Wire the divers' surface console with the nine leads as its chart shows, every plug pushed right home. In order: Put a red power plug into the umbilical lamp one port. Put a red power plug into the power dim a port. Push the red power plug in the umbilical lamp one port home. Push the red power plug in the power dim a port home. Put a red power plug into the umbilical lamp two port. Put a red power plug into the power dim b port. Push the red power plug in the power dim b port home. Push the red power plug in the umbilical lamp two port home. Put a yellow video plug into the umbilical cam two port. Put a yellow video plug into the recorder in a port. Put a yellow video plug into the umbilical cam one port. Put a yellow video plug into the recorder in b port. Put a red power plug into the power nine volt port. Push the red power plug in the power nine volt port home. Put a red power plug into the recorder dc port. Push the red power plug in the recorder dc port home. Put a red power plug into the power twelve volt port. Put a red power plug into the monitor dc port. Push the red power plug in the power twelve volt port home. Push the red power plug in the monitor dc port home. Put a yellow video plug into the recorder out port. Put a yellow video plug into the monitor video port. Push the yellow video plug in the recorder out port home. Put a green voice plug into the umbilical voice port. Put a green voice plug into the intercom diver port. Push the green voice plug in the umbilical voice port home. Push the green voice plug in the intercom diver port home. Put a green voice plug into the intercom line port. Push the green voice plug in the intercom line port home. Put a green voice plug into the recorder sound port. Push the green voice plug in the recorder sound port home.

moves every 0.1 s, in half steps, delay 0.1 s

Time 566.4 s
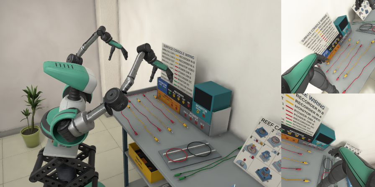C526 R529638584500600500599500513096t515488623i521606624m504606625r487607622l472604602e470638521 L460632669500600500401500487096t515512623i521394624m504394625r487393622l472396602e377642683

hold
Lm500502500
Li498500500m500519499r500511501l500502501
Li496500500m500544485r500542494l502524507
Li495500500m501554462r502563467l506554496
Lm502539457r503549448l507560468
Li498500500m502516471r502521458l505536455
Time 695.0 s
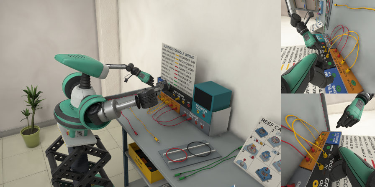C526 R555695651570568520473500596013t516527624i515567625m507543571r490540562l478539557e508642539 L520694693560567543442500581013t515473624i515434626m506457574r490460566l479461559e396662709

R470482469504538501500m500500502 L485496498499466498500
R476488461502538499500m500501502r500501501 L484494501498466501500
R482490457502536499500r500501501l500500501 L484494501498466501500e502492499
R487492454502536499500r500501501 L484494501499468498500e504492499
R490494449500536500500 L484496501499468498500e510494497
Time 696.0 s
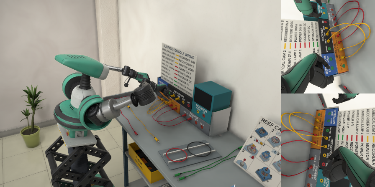C526 R546690626569568475537497593013t515527624i515567625m507544574r491540565l479539560e504636532 L510692694527567569406504533013t515473624i515434626m506457574r490460566l479461559e400658708

R493498446500536500500 L484498501500468500500
R492496448500536500500 L484496501499468498500
R494494450500536500500 L486494502499466498500
R494496448500536500500 L484496502500466500500
R494496448500536500500 L484494502500468500500
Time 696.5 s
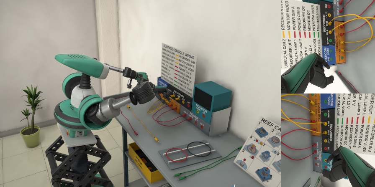C526 R544690611557568455565496576013t515527624i515567625m507544574r491540565l479539560e503634532 L505691695506568573400505504013t515473624i515434626m506457574r490460566l479461559e407657706

R494494448499536498500 L484494502500468500500
R494494448499536498500e494490502 L484496502500466500500
R495496447500536500500e496492499 L484496502500466500500
R496496449500534500500e495492497 L486496502499468498500
R496496455500530500500e494490500 L488496503499474498500
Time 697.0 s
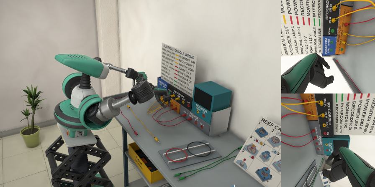C526 R542689596540568439586495551013t515527624i515567625m507544574r491540565l479539560e502632531 L500690696484568572404505474013t515473624i515434626m506457574r490460566l479461559e415655703

R497496468500522500500e494490500 L490498503500482500500
R498496484500512500500 L494498502500490500500
R498500494
hold
hold
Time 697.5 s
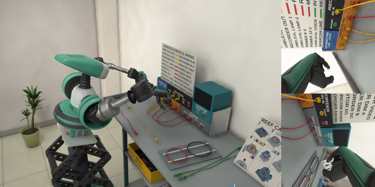C526 R541688590532568434592495539013t515527624i515567625m507544574r491540565l479539560e502631530 L498689696476568569407506463013t515473624i515434626m506457574r490460566l479461559e417654702

hold
B494503500
B484509500
L494496500500500500500 B473515500
R488490501499500498500 B464520500
B457525499
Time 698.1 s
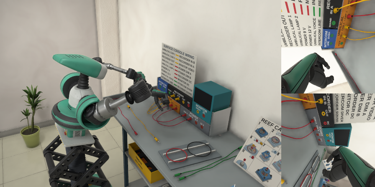C526 R533689590531568434592495539013t515527624i515567625m507544574r491540565l479539560e490631531 L490690696476568569407505463013t515473624i515434626m506457574r490460566l479461559e406654702

B452527499
B450528499
B451527500
R499500498 B455525500
B461522500
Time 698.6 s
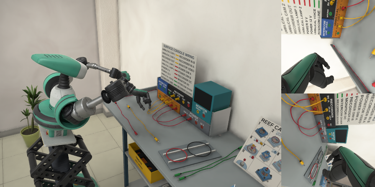C526 R503688591532568434592495539013t515527624i515567625m507544574r491540565l479539560e461631531 L460689696477568569407506463013t515473624i515434626m506457574r490460566l479461559e377654703

B470517499
B480511499
hold
hold
hold
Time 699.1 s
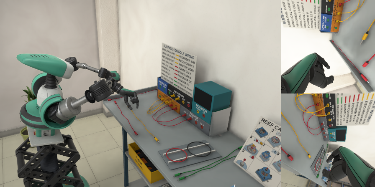C526 R489688591532568434592494539013t515527624i515567625m507544574r491540565l479539560e450631531 L447689696477568569407506463013t515473624i515434626m506457574r490460566l479461559e367654703

hold
hold
hold
hold
hold
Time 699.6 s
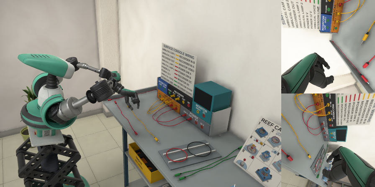C526 R490688591532568434592495539013t515527624i515567625m507544574r491540565l479539560e450631531 L448689696477568569407506463013t515473624i515434626m506457574r490460566l479461559e367654703

hold
hold
hold
R498520501 L500520500
R500542500 L500542500
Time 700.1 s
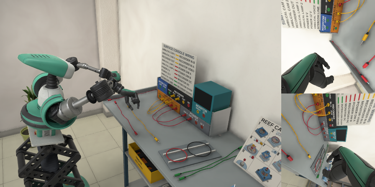C526 R490688591532568434592495539013t515527624i515567625m507544574r491540565l479539560e451632531 L448689696477568569407506463013t515473624i515434626m506457574r490460566l479461559e367655703

R502558499 L502558501
R502564499 L502562501
R499566498e513522517 L502566501
R499566498e512520520 L502566499e506522500
R500566500e512524521 L500566500e508520498
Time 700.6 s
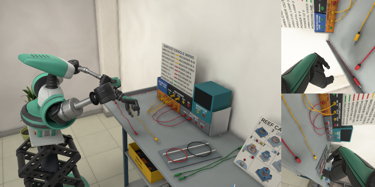C526 R490705590531568434592495538013t515527624i515567625m507544574r491540565l479539560e455638535 L448706697476568569407505463013t515473624i515434626m506457574r490460566l479461559e368662704

R500564500e514526519 L500564500
R500558500500500500500e512526520 L502560501
R500548500e509522518 L502548501
R499528498 L500526500
hold
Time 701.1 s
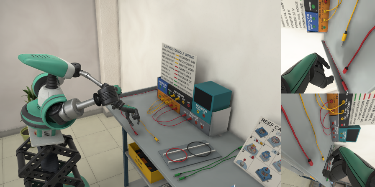C526 R490720590531568434592495538013t515527624i515567625m507544574r491540565l479539560e457643540 L449721697476568569407505463013t515473624i515434626m506457574r490460566l479461559e370667703

hold
hold
R499516502t500502500i500498500 L500518500t500499500i500501500
R500536506500502500500t500506499i501493499m500500499l500500499 L499536498t500493498i500507498r500500499
R500550506t500501500i500498500m499500500l500501500 L499550498t500498500i500502500r500501500
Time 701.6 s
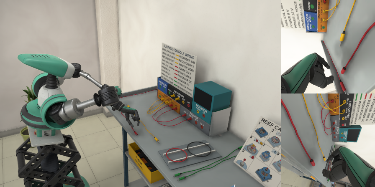C526 R490722591531568434592495538011t515528624i515565625m507544574r491540565l479539560e458645541 L449723697476568569407505463012t515472624i515434626m506457574r490460566l479461559e371668703

R500554506t500507498i501493498m500500499l500500499 L499552498500498500500t501493498i501507498r500500499l500500499
R499548502t499498501i499502501m500500501l500500501 L499548496t501487496i502513496m500500497r500500497l500500498
R498538501i499503501e504518520 L499538498t499502501i499497501m500499501r500500501l500500501
R498528501 L498528499t499507502l500500501e505506496
R498520501t500499500 L498524501t500510503i498490503m500500502r500500502
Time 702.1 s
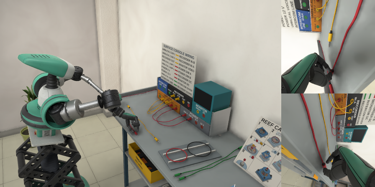C526 R490735592530568433593495537009t515530624i515564626m506544575r491540566l478539560e460651547 L449735696476568569408505462002t514465623i516440625m506456573r490460565l479461559e373674702

R500510500t502499500 L501512502t502507502
Li500496500
Rt504498500 L499512502t504506501
Rt505498500i500500499 Lt505506501
Rt505498501 Lt506506501
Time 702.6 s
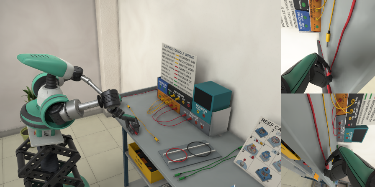C526 R490735592531568433593494537010t512530624i515565625m506544575r491540566l478539560e460651547 L448736696476568570408506462009t512470624i515436625m506456575r490460566l478461559e374673702

R506502498t506499501 L499508502t507506502i500497501
R508496498t505499501i500499500m500500499l500500499 L499504502
R508500498t504507499i501493499m500500498r500500499l501500498e503508489 Lt508506502
R504506499t503514496i502487496m500500497r500500497l501500497e504514493 Lt508506501
R502508499t502500500i500502500m500500501r500500501l500500501e503514497 Lt509506501
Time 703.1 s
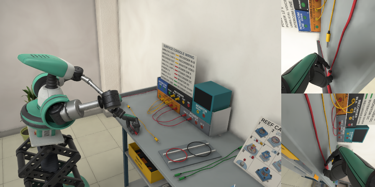C526 R491735592531568433593495537003t513534623i516559624m506544573r491540564l479539558e460653546 L449736696476568569407506462010t512470624i515434626m506457574r490460566l478461559e373673702

Rt502495501i499506501
Rt503493502i499507502m500500501 Lt509506501i499501500
Rt503498502i500503502 Lt506501501i500504500
Rt502502501i500498501 Lt503497501i501507500
Rt502503501i500496501 Lt502497501i501507500
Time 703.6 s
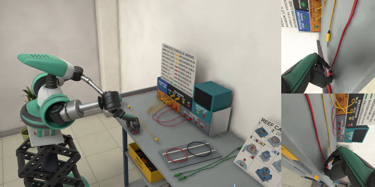C526 R491735592531568433593494537006t513533624i515564626m506544574r491540566l478539560e460653546 L448735696476568569407505462008t513470624i515437626m506457574r490460566l478461559e373673702

Rt503505500i501494500 Lt502495500i500507499
Rt502506500i501492499 Lt502494500i501509499
Rt502506500i501490499 Lt502493499i501509499
Rt502503499i501493498 Lt502498500i501507499
Rt503509497i502487496m500500498r499500498l501500498 Lt503493498i502510497m500500499r500500499
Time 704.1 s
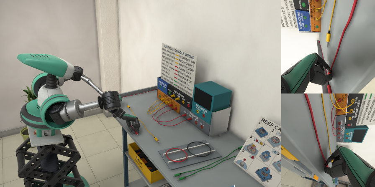C526 R491735592531568434593494537001t513536625i515561627m506544574r491540566l478539560e460653546 L449735696476568569408506462002t513466625i515441627m506457574r490460566l478461559e373673702

Rt504515494i504481492m500500497r500500497l501500497 Lt503487496i503516494m500500497r500500497l501499498
Rt504517494i504479492m500500497r500500497 Lt504482493i504521491
Rt503517494i504478492m500500497r500500497l501500497 Lm500500497r500500497l501500497
Rm500500497r500500497 Lt503482494i504521492m500500497r500500497l500500498
Rm500500497r500500497l501500498 Lt503483494m500500497r500500497l500500498
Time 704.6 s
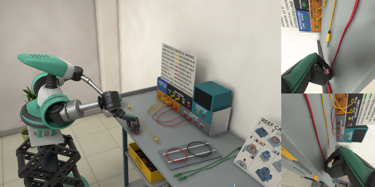C526 R491735592531568434593494537000t514538624i516561627m507544569r490540562l479539556e460653546 L449735696476568570408507462000t514464624i517441626m506456570r490460562l479461556e373673702

Rm500500497r500500497l500500498 Lm500500497r500500497l500500498
hold
Rm500500497r500501497l500500498 Lm500500497r500499497l500499498
hold
R498506499i503477491m500500497l500501498 L499512496t506483494i500522491m500500497l500499498
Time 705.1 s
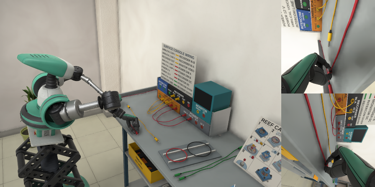C526 R491735592532568434593493537000t514538624i516561627m507544565r491541558l479539553e460653546 L449735697477568570408507462000t512463624i520442627m506456566r490459558l478460553e373673702

R496496501 L500504492m500499498r500499498l500499498
R498482507t503517494i504477491m500501498r499501499l500501499 L503490489
R497458511501496502500t503515495i504480493l500501499 L504468486499504502500
R493442512500492500500t502510497i502486496r499501499 L504446484501506502500t506484495i499520492m500499499r499498499
R492440508498480501500t502509497i502489496r500502499l500501499 L500434485501516502500t507490498i498514495
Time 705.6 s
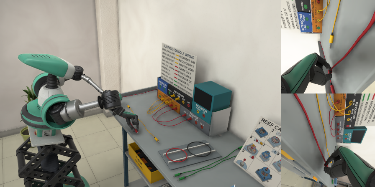C526 R490728594533568435591495540001t514536625i516559627m507545563r490542556l478541551e459649543 L450729694477568570407505464000t512464624i518442627m506455563r490458556l478459551e373671702

R493446504498470501500i501489496l500501500 L499432490502526501500t507491498i500512496e469462515
R495450504499466502500r500501500 L499434490505532503500t503489497i501510497
R495454504499464502500t501511497e491490438 L501440483505534503500t500488496
R498454501499464502500e492506427 L508446477504534501500
R506456498500464500500t502512496e490512420 L511450472504534499500
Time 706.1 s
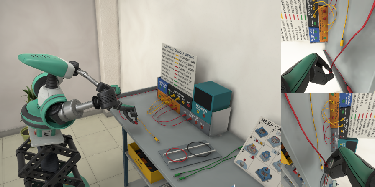C526 R489714595550568446575497566002t514535625i516559626m507545562r490543556l478542551e457644528 L451712690497565576400505492002t517465625i516442627m506455563r490457556l478458551e364662706

R512456497500464500500e484510421 L514454467506534498500t499490497i502512496
R514456498498464501500e482516422 L516458462506534498500
R518458499498464501500e481524424 L520460459506534498500
R521460500500464500500t501513496i502487496 L520462459504532499500
R521460502500464500500t501515495i502485495 L520462459504532499500
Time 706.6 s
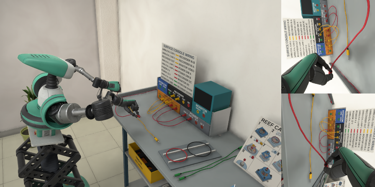C526 R494703596565567465549497587001t514536624i516559626m507545562r490543556l478542551e452649509 L456701680521561576403506523002t516466625i516442626m506455563r490457556l478458551e361658706

R520460505498464501500t502517494i503483494 L519464457504534499500
R520458505498464501500t502519493i503481493 L521460457506534498500
R520458505499464502500t503521492i504480492 L522460459505534496500t500488497i502512496
R522458504500464500500 L521462457504534499500t499489497i502511496e494482500
R522458504500464500500 L521460457504534499500t499487496i502513496
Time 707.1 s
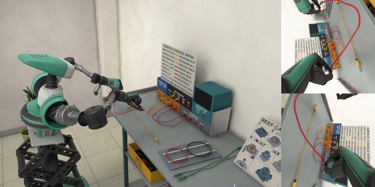C526 R500691598573567488518498598000t512537624i520558626m507545562r490543556l478542551e446652498 L463690668545557569414505552002t515466625i516443626m506455563r490457556l478458551e359654706

R522458504498464501500t505519493i499480491 L521460457506534498500t500488496i502512496
R523456506498464501500e488494487 L522460459505534496500t501486495i502514495
R521458507500464500500t509518494e492492494 L522462459504534499500t503485495i503516494
R523458506500464500500e495492497 L522460459504534499500t503482494i503517493
R523458506498464501500 L523460458503534497500t503480493i503519492
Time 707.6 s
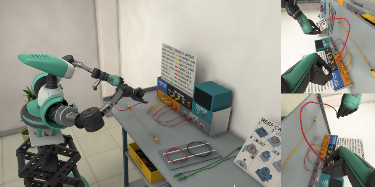C526 R506680601574567511486499599000t511537624i516558626m507545562r490543556l478542551e443651495 L469680656565554554434503575002t513466625i516443626m506455563r490457556l478458551e360650705

R523460506498462501500 L523462456503534497500t503479492i504520491
R523458508500462500500t507520493i503481493 L523460458506534498500i504520492
R521460507500464500500 L522462461506534498500e511474487
R516464506500470500500 L518468468504528499500t506481493i495519491e511476487
R512472505500476500500t502520492i502480492 L512476478502520499500t508485495i492515493
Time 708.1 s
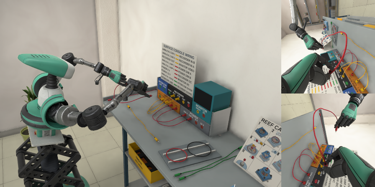C526 R511669603567567533456500590001t517536625i518559626m507545562r490543556l478542551e446650499 L476670645579550535459500591000t506458621i525446626m506455563r490457556l478458551e362645702

R505486505500486500500t501517493i501482493 L506486486502512499500t510490498i494514494
R501496502t501512496i500488496 L503496495t512494500i498512496
Rt501510497i501490497 L500500500499500498500t511494499i499510496
Lt507491498i501511496
Rt500511497i501490497 Lt502489496
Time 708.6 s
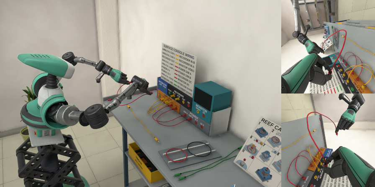C526 R512668604564567537451500587001t516536625i516559626m507545562r490543556l478542551e447650500 L477668643581549531464500593002t512465625i517443626m506455563r490457556l478458551e363644701

hold
hold
B503498500
B509495500
B515491500
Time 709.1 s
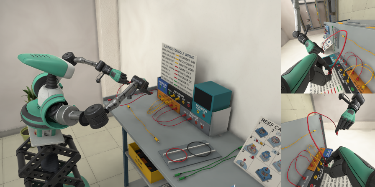C526 R513667603565567537451500587001t516536625i515559626m507545562r490543556l478542551e449650500 L478668643581549531464501593001t510465624i516443626m506455563r490457556l478458551e365644701

R508504500500500500500 B520487500
B525484501
B529481501
Rt499510497i502489497 B532479500
B535478500
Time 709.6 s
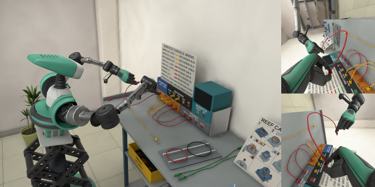C526 R530667602565567537451500587001t515536625i515559626m507545562r490543556l478542551e465650499 L494668642581549531464500593001t510465624i516443626m506455563r490457556l478458551e381644700

B538477501
B539476501
B538476500
B537476500
B536477501
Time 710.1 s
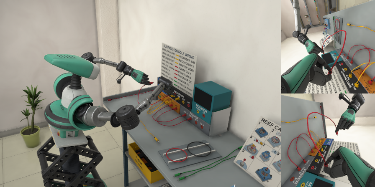C526 R554668601565567537451500587001t514536625i516559627m507545562r490543556l478542551e489650497 L518668641581550532463500593001t510465624i516443626m506455563r490457556l478458551e404644698

B534479501
B530481500
B526484500
B521487501
B516490500
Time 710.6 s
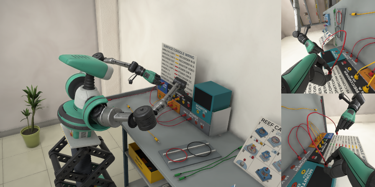C526 R572668600564567537450500587001t514536625i516559627m507545562r490543556l478542551e507650497 L537668640581550532463500593001t510465624i516443626m506455563r490457556l478458551e422644697

B510493500
hold
hold
hold
hold
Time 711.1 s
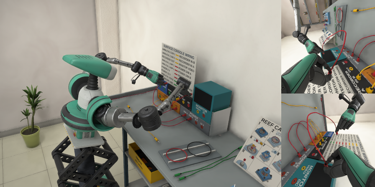C526 R574667600565567537450500587001t514536625i516559627m507545562r490543556l478542551e510650496 L539668639581549532463500593001t510465624i516443626m506455563r490457556l478458551e425644697

hold
hold
hold
hold
hold
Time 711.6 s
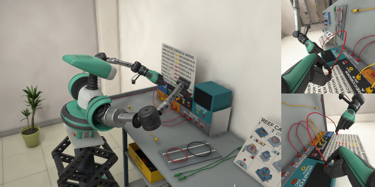C526 R575668600565567537450500587001t514536625i516559627m507545562r490543556l478542551e510650496 L539668639581550532463500593001t510465624i516443626m506455563r490457556l478458551e425644697

hold
hold
hold
R500504500e506518500 L500504500e505516503
R501520502e520562505 L500520500e517564516
R503542503499500502500e529602508 L502540501499500502500e529608521
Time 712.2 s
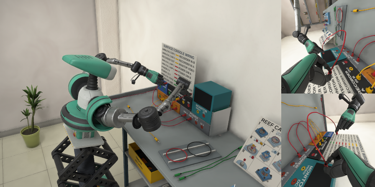C526 R574669600565567537450500587001t514536625i516559627m507545562r490543556l478542551e512656497 L539670639581549532463500593001t510465624i516443626m506455563r490457556l478458551e426650698

R505558503t500512496i501488496e530620512 L505554505t502488497i502512496e533628522
R505558503t500511496i501489496e529620513 L505558503e534630517
R502548499e525614514 L501552502t502489497i501511496e532624512
R496536499e523602516 L498540499e533610507
R493520498e525594522 L495522497501500498500e534596503
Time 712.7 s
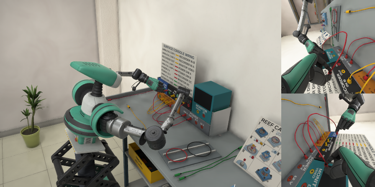C526 R575684600564568537450500587001t513536624i516559626m507545562r490543556l478542551e519686500 L540684640580551531463501593001t509465624i516443626m506455563r490457556l478458551e435682702

R493504498501500498500e519572524 L495506497e531572498
R498492499e511536516 L495496497e517536495
R498488499e502506506
hold
L500502500
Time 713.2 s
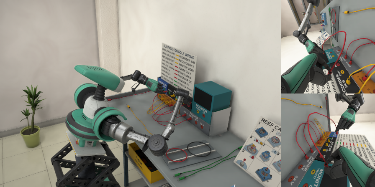C526 R574684600565567537451500587001t513536624i516559626m507545562r490543556l478542551e522695503 L539684639581550532463500593001t509465624i516443626m506455563r490457556l478458551e439692702

L502504501500500500500
hold
hold
hold
hold
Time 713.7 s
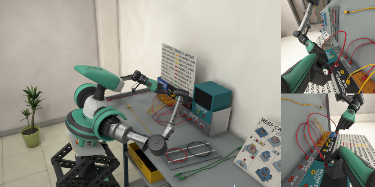C526 R575684600565567537450500587001t513536624i516559626m507545562r490543556l478542551e522695503 L539685639581550532463500593001t509465624i516443626m506455563r490457556l478458551e439692702

hold
hold
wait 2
R498524499 L499510498
R498550499 L501522498
R500578500500502500500 L505536496
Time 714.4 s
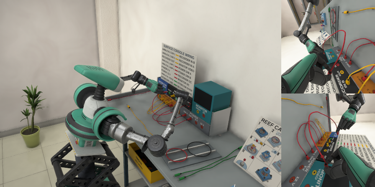C526 R574689600565567537451500587001t513536624i516559626m507545562r490543556l478542551e520697501 L539687639581550532463500593001t509465624i516443626m506455563r490457556l478458551e438693702

R501596502501502502500 L510542497
R503604503499502502500 L518546505
R507600504 L526542511
R515594510500502500500 L530534517
R524588512500502500500e500520506 L529522515
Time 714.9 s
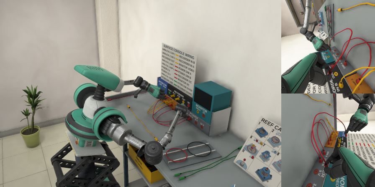C526 R576715601565568535452500588001t513536624i516559626m507545562r490543556l478542551e516704497 L544698641581550532463500593001t509465624i516443626m506455563r490457556l478458551e439698702

R530576517 L527514515501500502500
R532560518t502512497i502489497 L522508512
R530536517498502501500t502514496i502487496 L518504512
R527516515t502512496i502489496 L515502508
R515502510500500500500t501511496i502488496 L507500504
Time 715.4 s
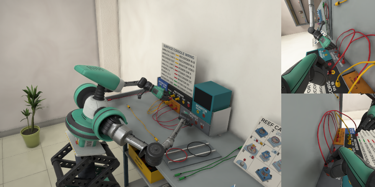C526 R584729605565568534453500588001t513537625i516559626m507545562r490543556l478542551e519709503 L550700644580550532463500593001t509465624i516443626m506455563r490457556l478458551e441699700

Ri502489497
hold
R499498498t501510497
hold
hold
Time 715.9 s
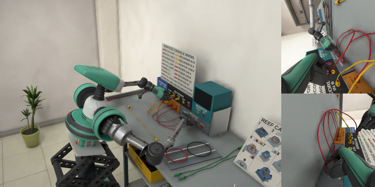C526 R585729606565568534453500588001t513536624i516560627m507545562r490543556l478542551e519709504 L551700644580550532463500593001t509465624i516443626m506455563r490457556l478458551e441699700

R504496499501500498500
R506492500
R508492500503500495500
R506492500
R504496499501498498500
